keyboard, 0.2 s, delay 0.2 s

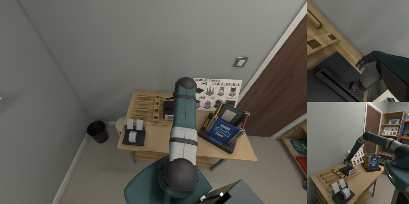R 198 855 782, 7 100 0, 9 0 100, 52, tips 15 13 125, 21 80 126, 4 80 125. Base. Head -30 48. Camera 940, 0 74 67, 100 0 0

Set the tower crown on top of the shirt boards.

> f17 s6
